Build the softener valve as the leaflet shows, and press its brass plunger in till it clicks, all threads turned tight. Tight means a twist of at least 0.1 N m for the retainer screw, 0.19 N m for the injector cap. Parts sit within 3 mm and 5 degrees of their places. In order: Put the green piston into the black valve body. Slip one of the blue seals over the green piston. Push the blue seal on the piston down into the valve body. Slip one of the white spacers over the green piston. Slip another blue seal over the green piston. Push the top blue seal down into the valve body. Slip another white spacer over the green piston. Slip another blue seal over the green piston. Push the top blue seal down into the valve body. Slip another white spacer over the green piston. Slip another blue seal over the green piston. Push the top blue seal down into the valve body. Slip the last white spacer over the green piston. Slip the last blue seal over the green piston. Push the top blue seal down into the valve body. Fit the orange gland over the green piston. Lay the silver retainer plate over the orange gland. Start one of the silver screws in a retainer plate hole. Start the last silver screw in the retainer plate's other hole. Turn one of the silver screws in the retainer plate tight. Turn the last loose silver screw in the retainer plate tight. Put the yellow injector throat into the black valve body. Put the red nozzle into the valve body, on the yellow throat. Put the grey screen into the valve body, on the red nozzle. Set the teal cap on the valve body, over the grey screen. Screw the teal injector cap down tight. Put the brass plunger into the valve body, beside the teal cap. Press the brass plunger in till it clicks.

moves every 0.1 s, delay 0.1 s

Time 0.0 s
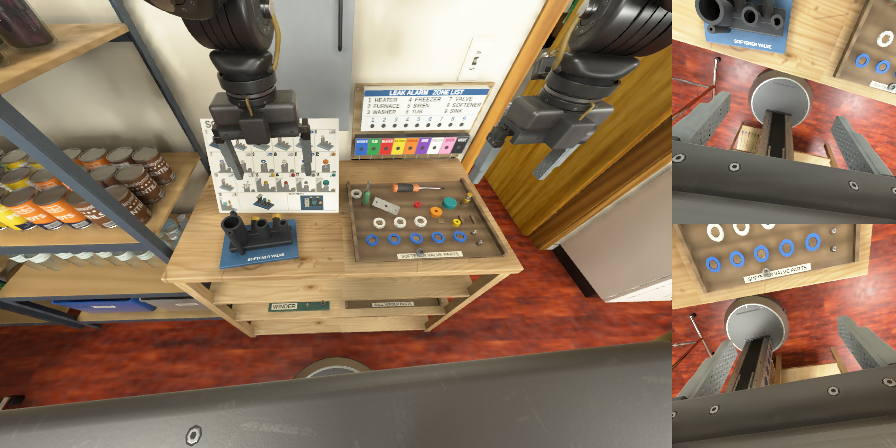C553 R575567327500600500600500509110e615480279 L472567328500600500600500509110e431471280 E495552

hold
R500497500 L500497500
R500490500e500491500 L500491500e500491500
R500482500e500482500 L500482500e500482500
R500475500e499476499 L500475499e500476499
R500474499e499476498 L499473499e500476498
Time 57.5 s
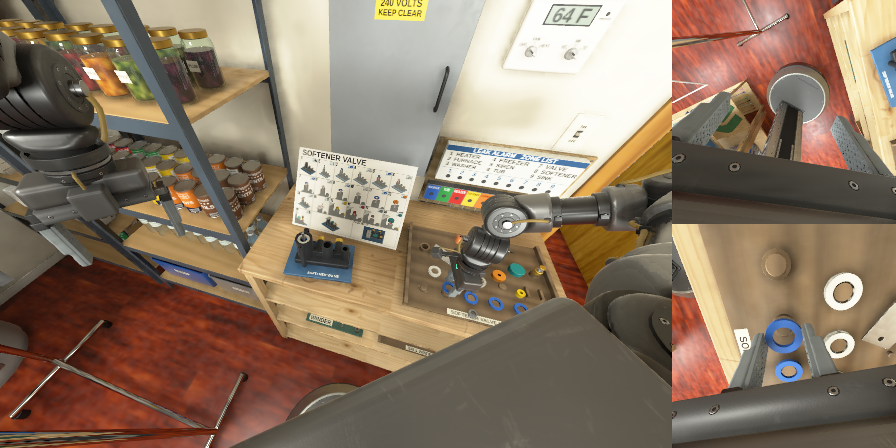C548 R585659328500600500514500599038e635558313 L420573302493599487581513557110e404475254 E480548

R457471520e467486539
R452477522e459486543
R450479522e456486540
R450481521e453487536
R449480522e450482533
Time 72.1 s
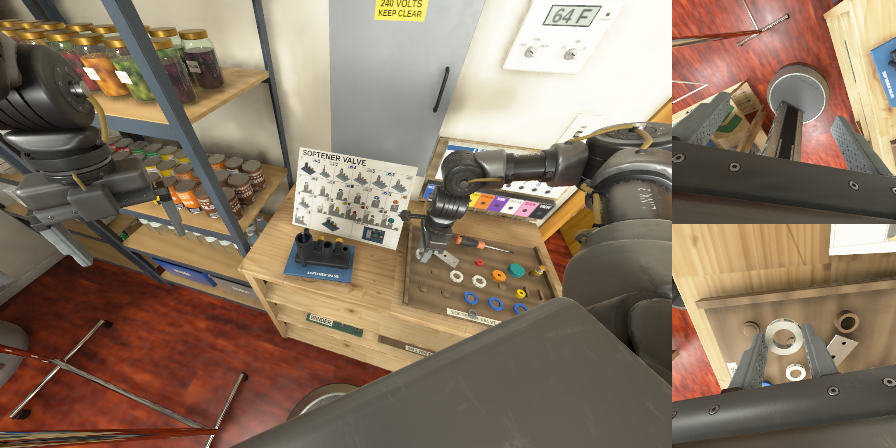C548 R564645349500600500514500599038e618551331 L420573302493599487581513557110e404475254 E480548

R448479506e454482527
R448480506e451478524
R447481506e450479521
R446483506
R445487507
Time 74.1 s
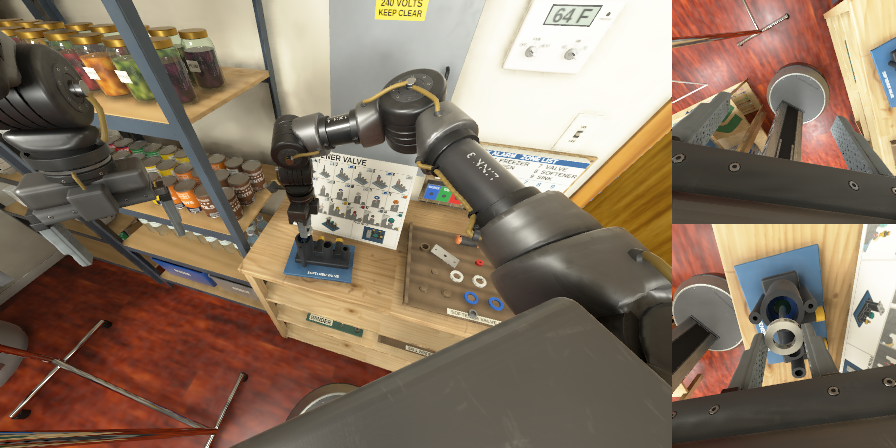C548 R476631360500600500514500599038e531539346 L420573302493599487581513557110e404475254 E480548

R494512501
R498514500
R500514500
R500512500e496505499
R500509499
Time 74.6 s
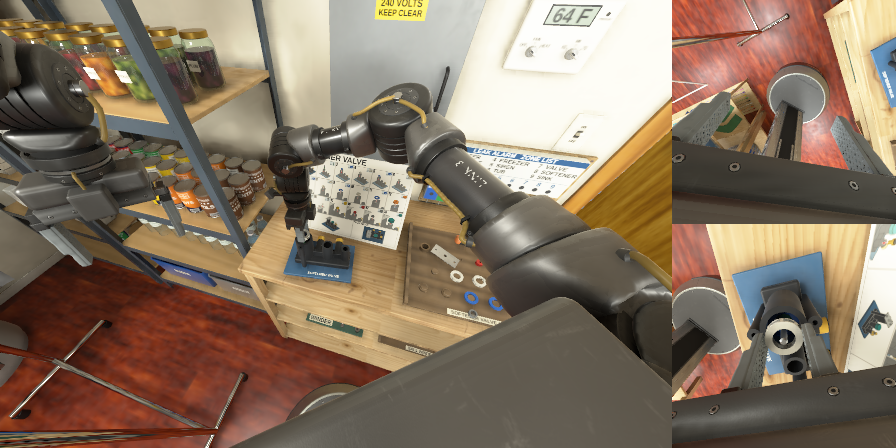C548 R474638360500600500514500599038e528544346 L420573302493599487581513557110e404475254 E480548

R500504500
R500502500
hold
hold
hold
hold
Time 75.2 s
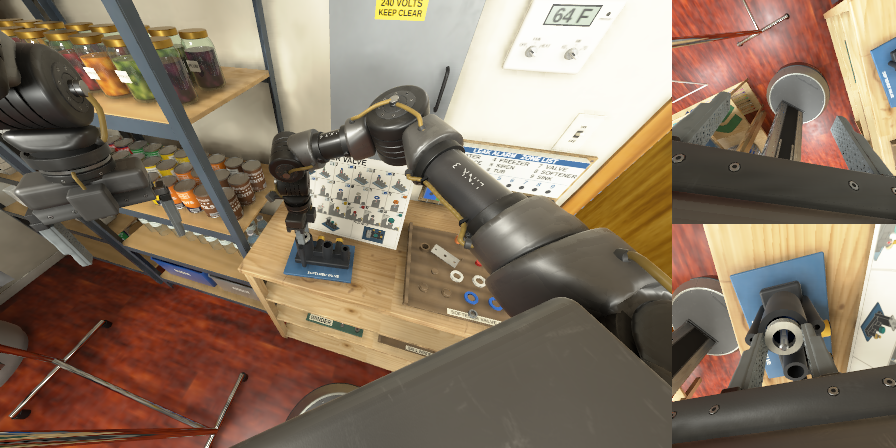C548 R474640360500600500514500599038e527545345 L420573302493599487581513557110e404475254 E480548

R499500500
R499501500
R500502499
R500503500
R500503500
hold
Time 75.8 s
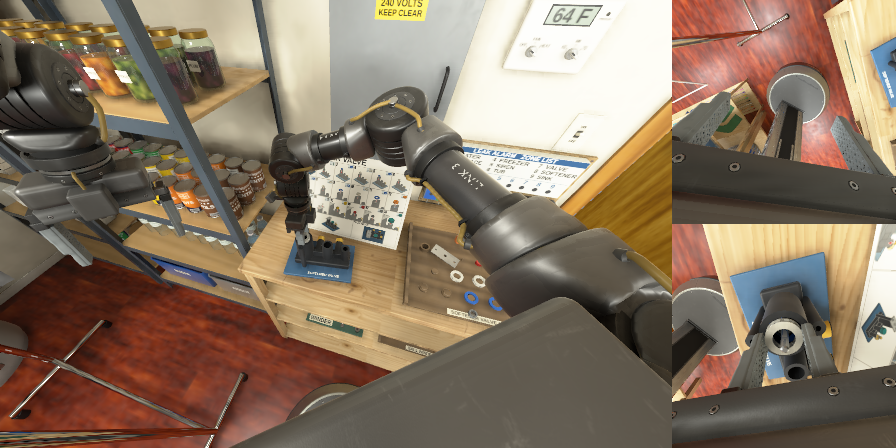C548 R473641360500600500514500599038e527545345 L420573302493599487581513557110e404475254 E480548

hold
hold
R501500500500500500510
hold
hold
hold
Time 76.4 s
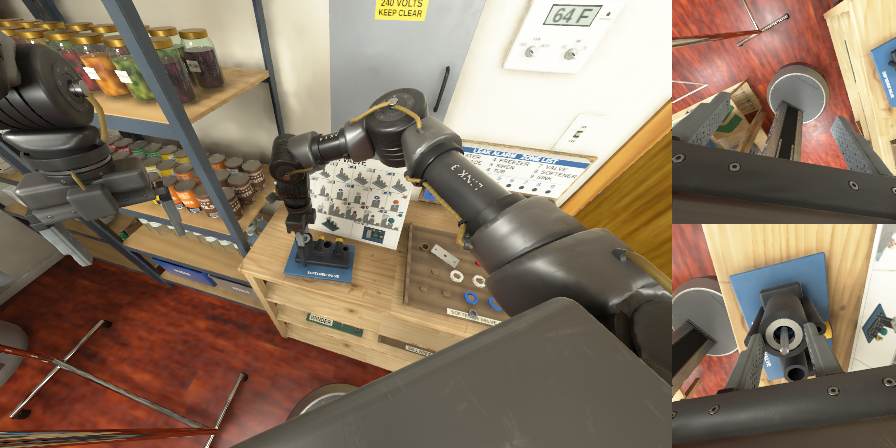C548 R474641360500600500514500599048e527546345 L420573302493599487581513557110e404475254 E480548

R500497500
R500493500
R500486500
R500479499
R510476498500499500500
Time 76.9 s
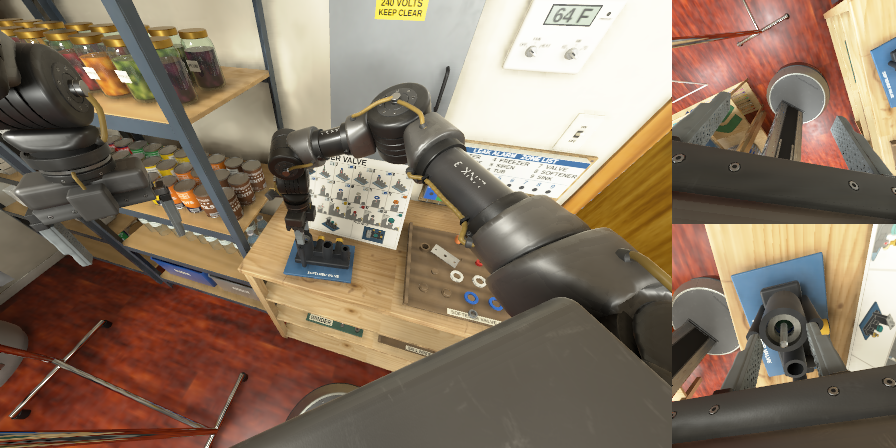C548 R473637360500600500514500599048e527544345 L420573302493599487581513557110e404475254 E480548

R527479496500497500500
R543486494500495500500
R554495493500495500500e552489509
R558501492499494500500
R558502492499494500500
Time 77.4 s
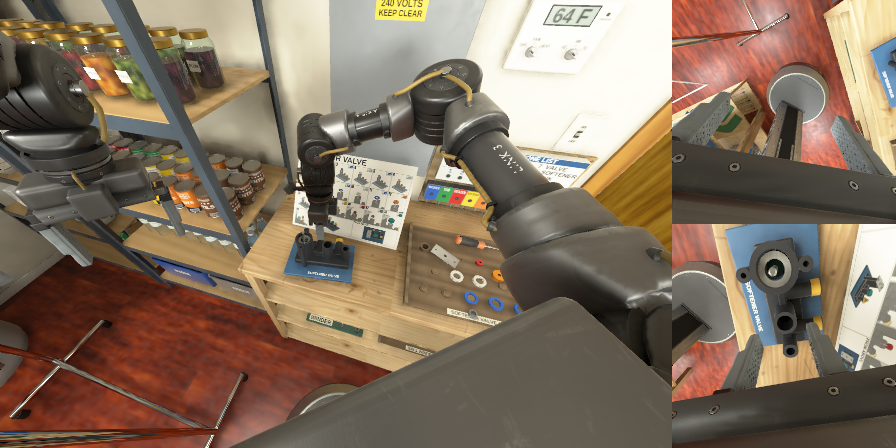C548 R492630358500600500508500600048e544537349 L420573302494599487581513557110e404475254 E480548

R557502492500494500500
R557502491500494499500
R556504491500494499500e552497494
R557506491499494500500
R556508491499494500500
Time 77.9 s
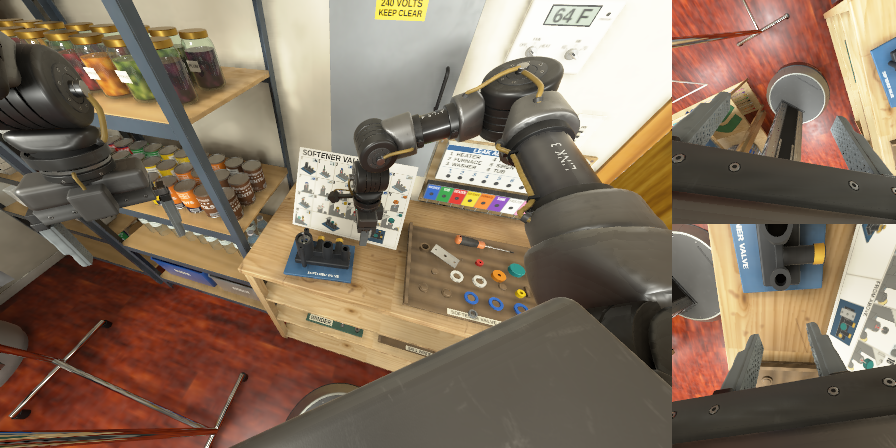C548 R521632354500600500497500600048e573535349 L420573302494599487581513557110e404475254 E480548

R556509490500494500500
R555511490500494499500
R554513489500494499500
R554515489500494499500e549510477
R554515489500494500500e548510473
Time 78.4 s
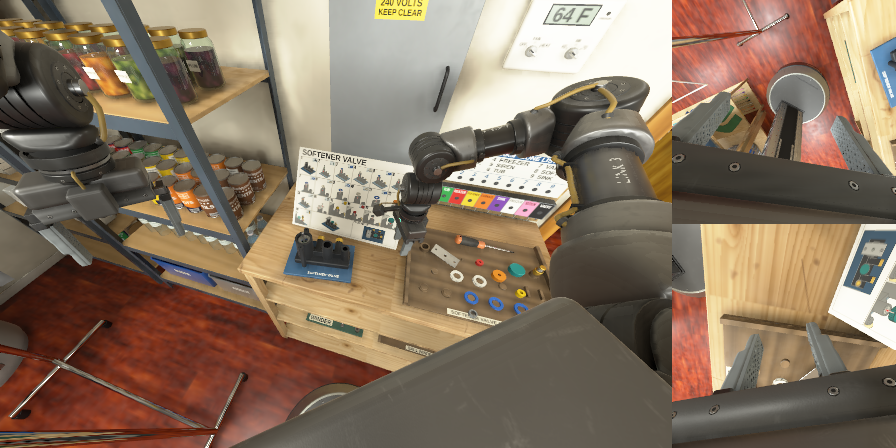C548 R550637348500600500486500599048e601540341 L420573302494599487581513557110e404475254 E480548

R554515489500494500500e549512469
R553515487500494500500e547521465
R553516484500494500500
R553516481500494500500
R549515478500494500500
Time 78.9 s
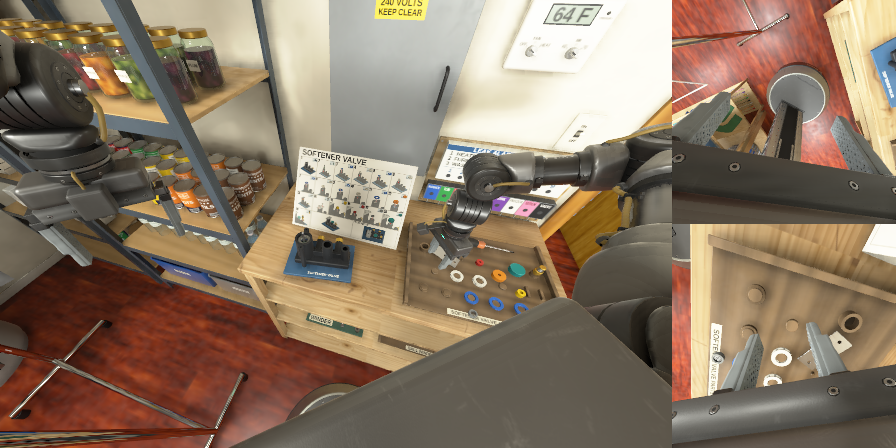C548 R578645342500600500475500597048e626548324 L420573302493599487581513557110e404475254 E480548

R545515474500494499500
R539513473500495499500
R532511474500496500500
R524509476500496500500
R517507479500497499500
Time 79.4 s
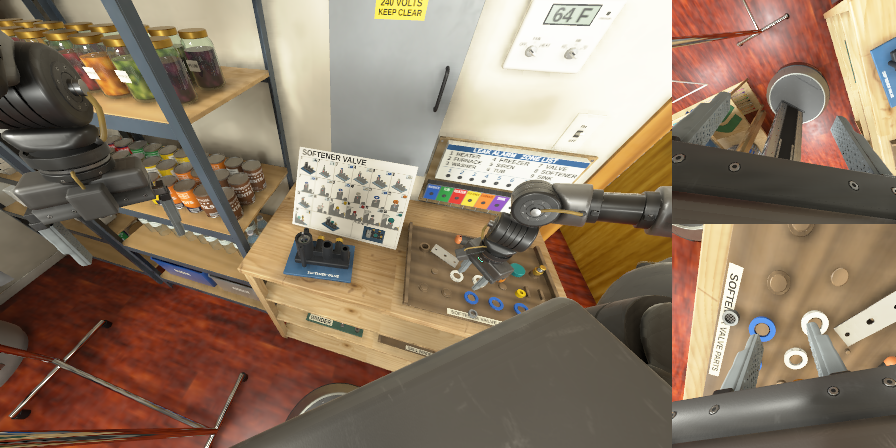C548 R599652329500600500466500594048e643555301 L420573302493599487581513557110e404475254 E480548

R511504484500498499500
R507503489500499500500
R504502494500499500500
hold
hold
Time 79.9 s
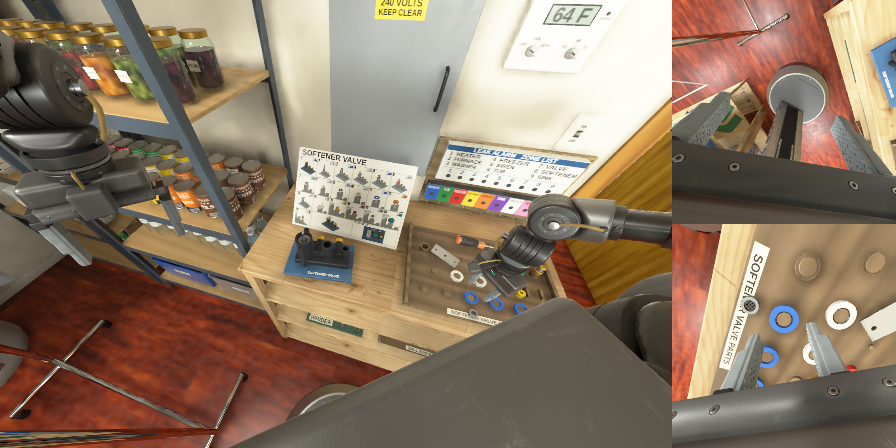C548 R603654323500600500463500593048e647557292 L420573302493599487581513557110e404475254 E480548

hold
R500503500
R500507500
R501513500
R501518500
R501519501
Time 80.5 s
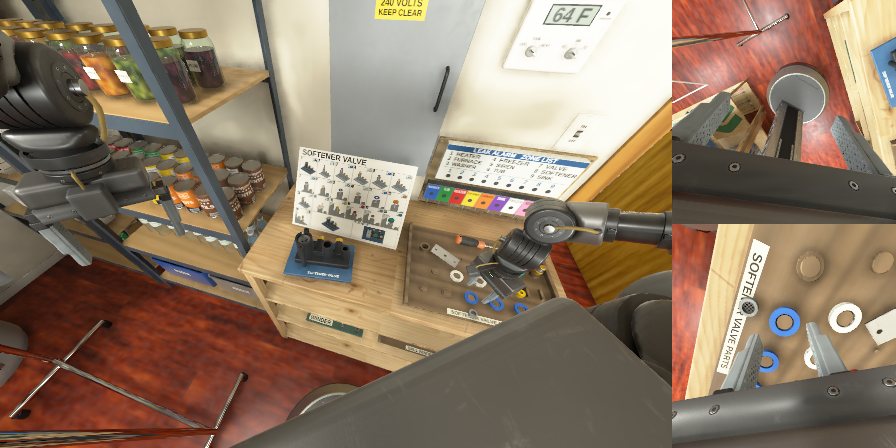C548 R604658323500600500463500593048e647557293 L420573302493599487581513557110e404475254 E480548

R500518500
R499514500
R500510500
R500507500
R500505500
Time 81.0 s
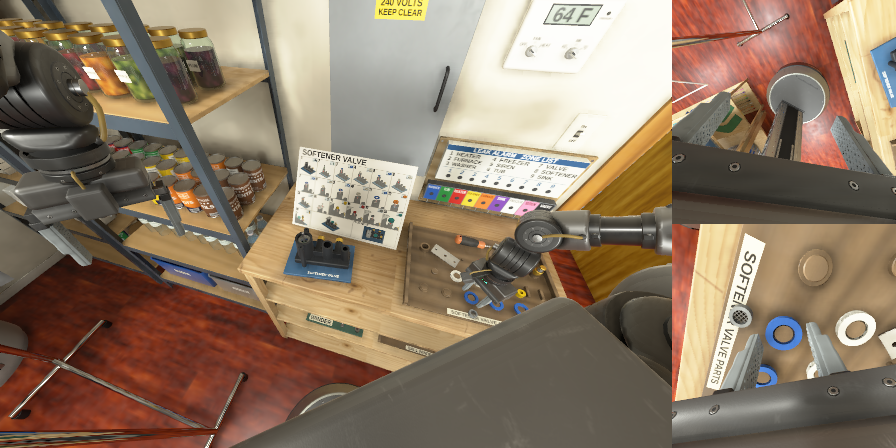C548 R604666323500600500463500593048e645557298 L420573302493599487581513557110e404475254 E480548

R500502500
hold
hold
R500500500500500500494
hold
hold
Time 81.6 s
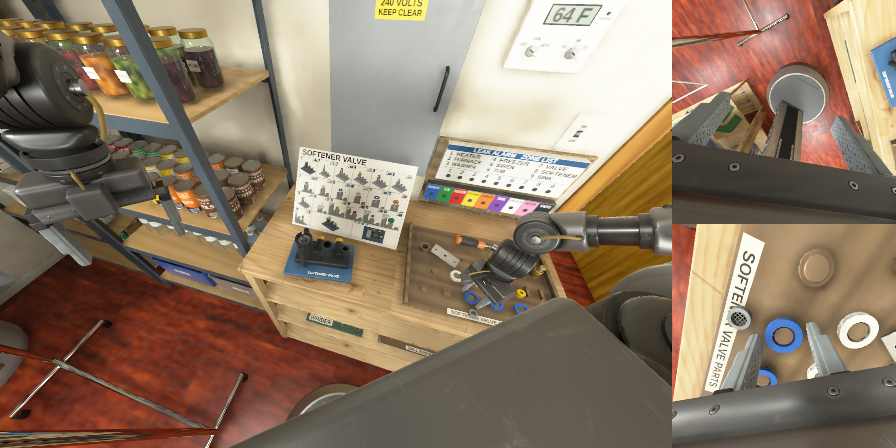C548 R604667323500600500463500593046e644558298 L420573302493599487581513557110e404475254 E480548

R500499500500500500494
hold
R500500499500500500494
hold
R500500500500500500494
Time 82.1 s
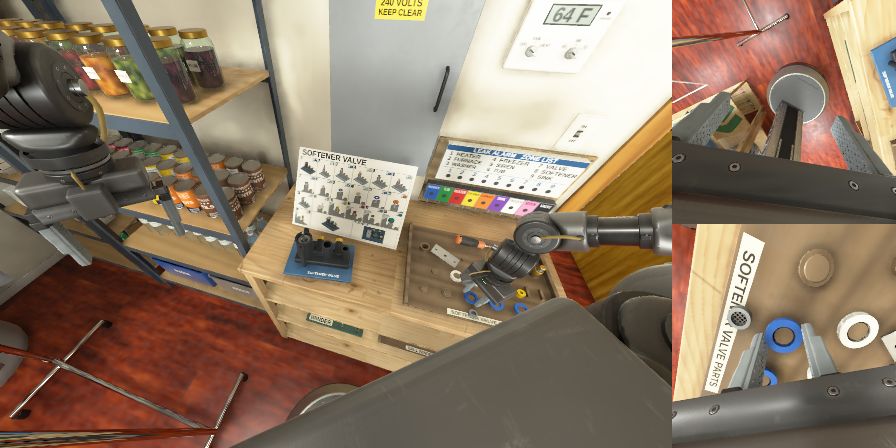C548 R604667323500600500463500593038e644558298 L420573302493599487581513557110e404475254 E480548

R499498500
R500494500
R500488500
R499480501
R495472506500502500500
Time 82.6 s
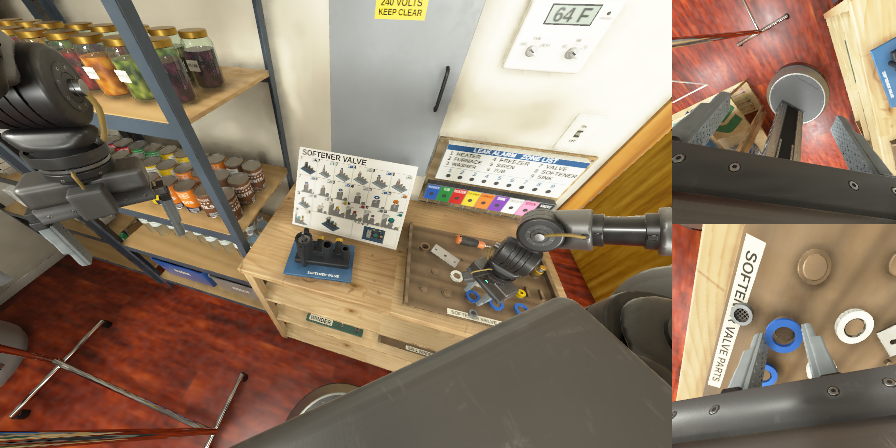C548 R604663323500600500463500593038e645557297 L420573302493599487581513557110e404475254 E480548

R489467516500504500500
R480469528500505500500
R471476536500505500500
R462483536499506499500
R454485530499506499500
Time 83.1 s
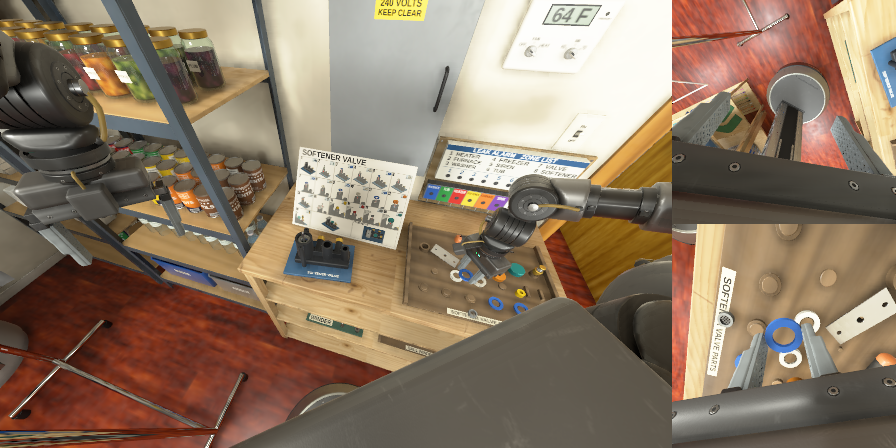C548 R594649335500600500470500595038e642555303 L420573302493599488581513557110e404475254 E480548

R449485522500506500500
R447484517501506501500
R447485514500506501500e460487540
R446485513500506500500
R446484512500506500500
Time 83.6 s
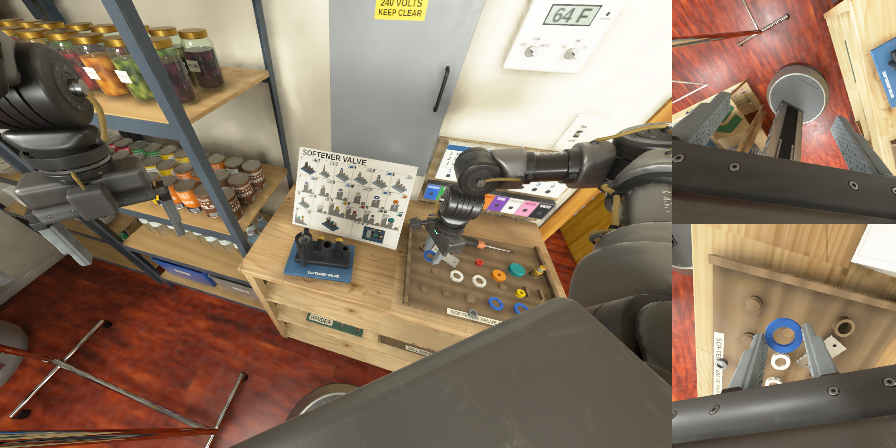C548 R568642345500600500481500598038e623550327 L420573302493599488581513557110e404475254 E480548

R446485511500506500500
R446485511500506500500e452487528
R446486510500506501500e449483524
R445487510500506501500
R445489510500506500500e445485518
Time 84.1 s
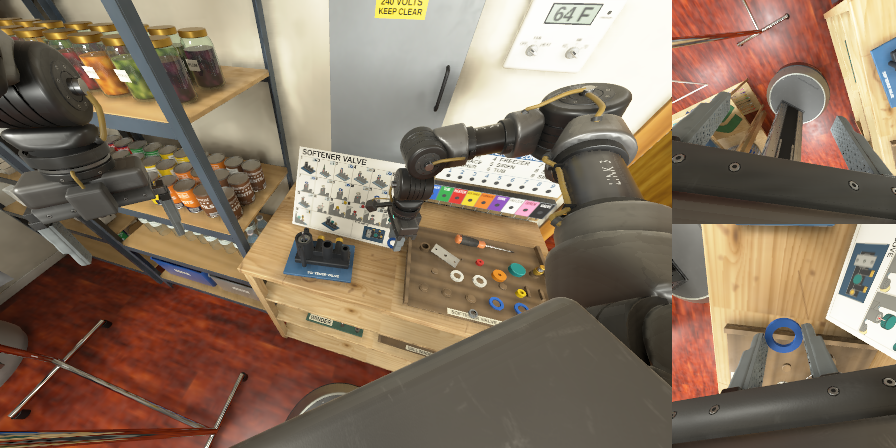C548 R540634351500600500492500600038e598542343 L420573302493599487581513557110e404474254 E480548

R444492509500506500500e443485515
R444494509500506500500e444488511
R444497508500505501500e446497508
R445499508500505501500e448502505
R447499507500506500500e448502502
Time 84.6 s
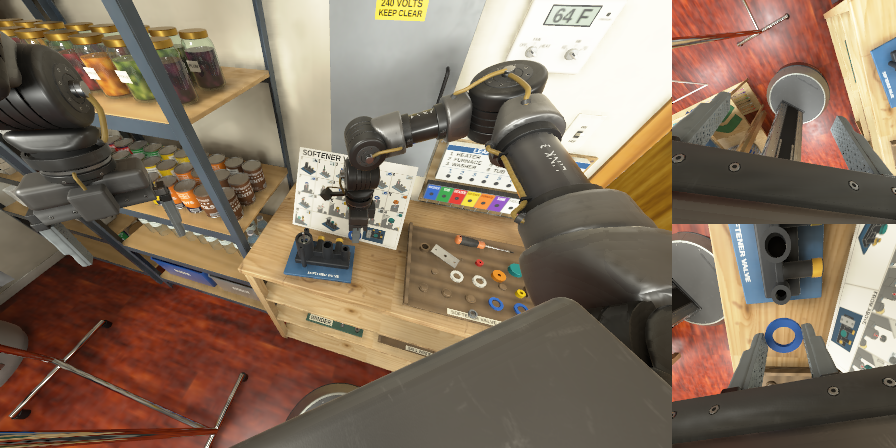C548 R511631355500600499502501600038e569537350 L420573302493599487581513557110e404475254 E480548

R450499507501506500500e450502499
R455499507501505500500
R461500505500504501500
R466500505500503501500
R472501504501503500500
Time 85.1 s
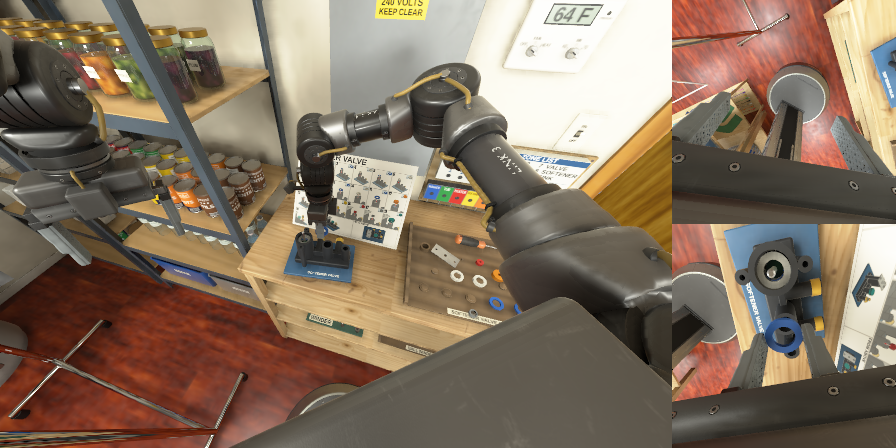C548 R487630358500600499511501599038e544538349 L420573302493599487581513557110e404474254 E480548

R477501503501502500500
R481501502
R484502502500501501500
R487505502
R490509502
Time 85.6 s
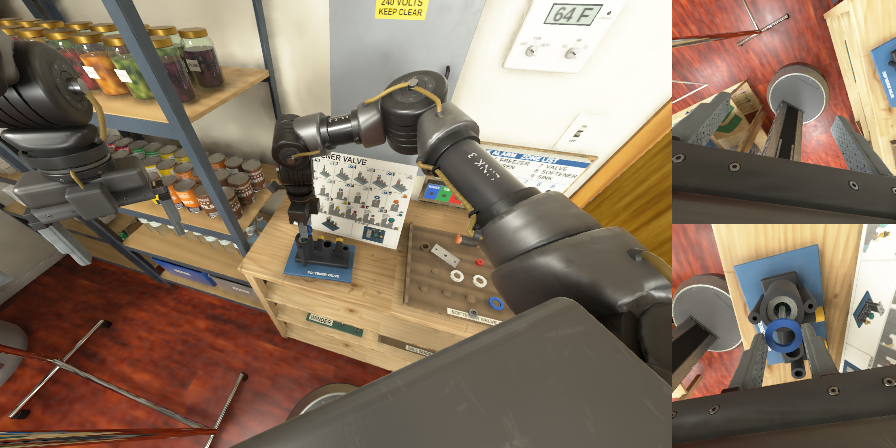C548 R476631360500600500514500599038e532540347 L420573302493599487581513557110e404474254 E480548

R494512501
R497514500
R500514500
R501513500
R501509500500500499500
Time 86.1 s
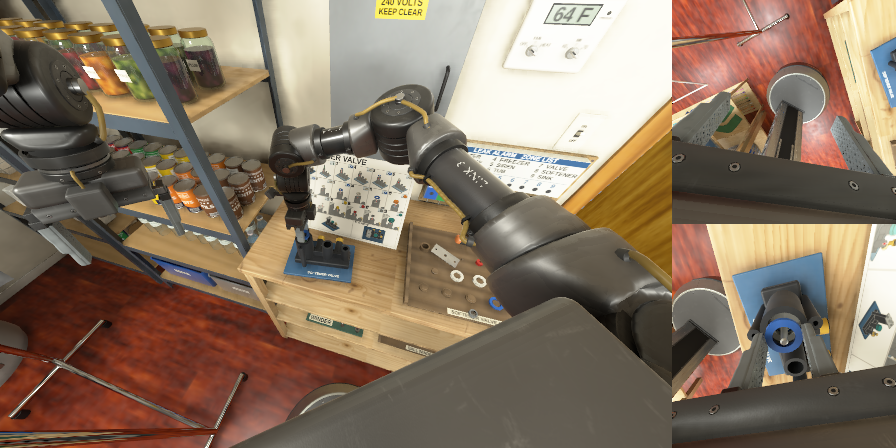C548 R474638360500600500514500599038e529545346 L420573302493599487581513557110e404474254 E480548

R500505500
hold
hold
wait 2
R500501500
hold
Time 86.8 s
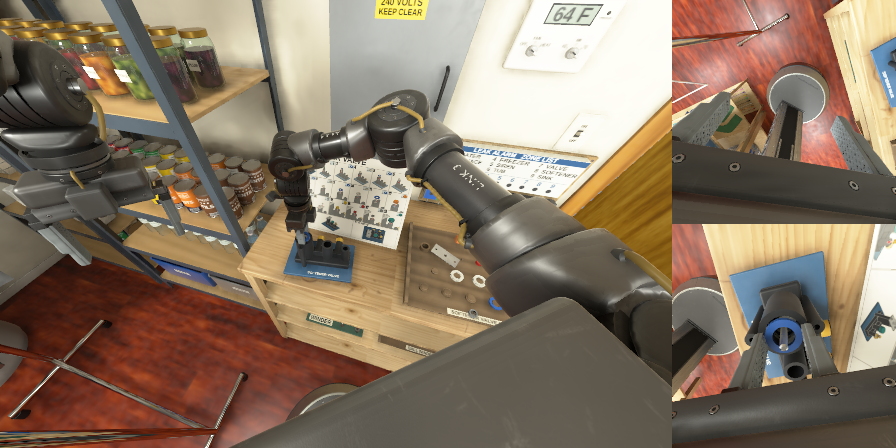C548 R474640360500600500514500599038e528546346 L420573302493599487581513557110e404474254 E480548

R500502499
R500502500
R500502500
R500501500
hold
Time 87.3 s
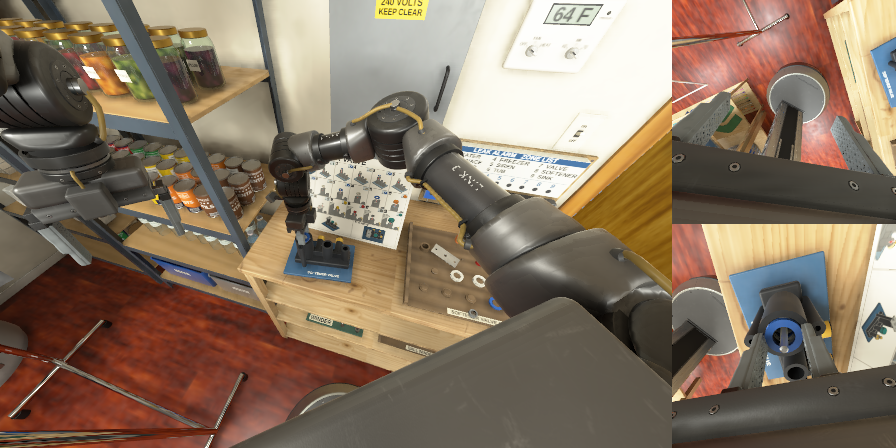C548 R474641360500600500514500599038e527547346 L420573302493599487581513557110e404474254 E480548

hold
R500501500500500500510
R500501500500500500507
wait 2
R500499500
R500497500
